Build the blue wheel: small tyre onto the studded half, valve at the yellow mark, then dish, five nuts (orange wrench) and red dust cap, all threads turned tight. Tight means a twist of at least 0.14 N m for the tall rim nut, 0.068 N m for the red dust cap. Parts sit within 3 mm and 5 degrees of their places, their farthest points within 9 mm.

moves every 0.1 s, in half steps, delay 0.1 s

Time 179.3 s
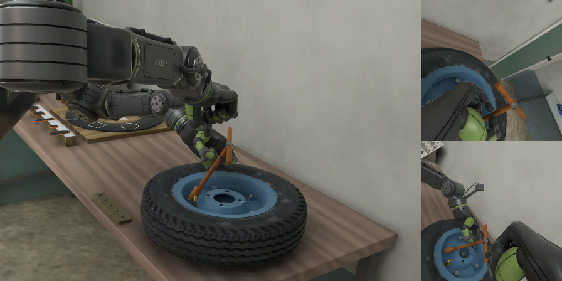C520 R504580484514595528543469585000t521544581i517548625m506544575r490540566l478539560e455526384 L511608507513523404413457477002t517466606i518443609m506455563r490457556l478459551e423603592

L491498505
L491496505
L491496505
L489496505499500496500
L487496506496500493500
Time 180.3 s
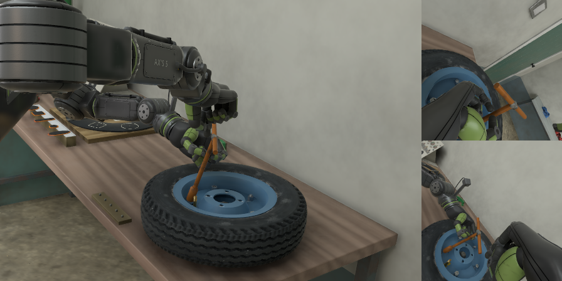C520 R504580484514595528543469585000t521544581i517548625m506544575r490540566l478539560e455526384 L504606510516511402406471481002t518466606i518443609m506455563r490457556l478459551e413603597

L473498516486498471500
L479498512488498479500
L486498508492500486500
L493496504495500491500
hold
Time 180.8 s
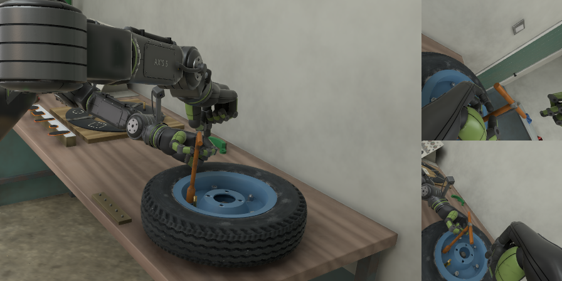C520 R504580484514595528543469585000t521544581i517548625m506544575r490540566l478539560e455526384 L499605513517497402402488483002t518466606i518443609m506455563r490457556l478459551e410597604

hold
Lt500496498i501507496
hold
L491496498500500494500
L487500499501500487500
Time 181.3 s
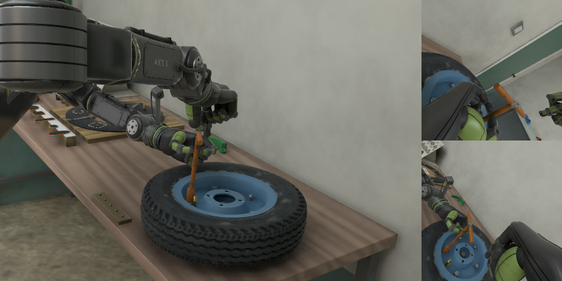C520 R504580484514595528543469585000t521544581i517548625m506544575r490540566l478539560e455526384 L499605513517496402402489483002t517466606i518443608m506455563r490457556l478459551e410596605

L489504499
L496504499
L496502499
hold
hold
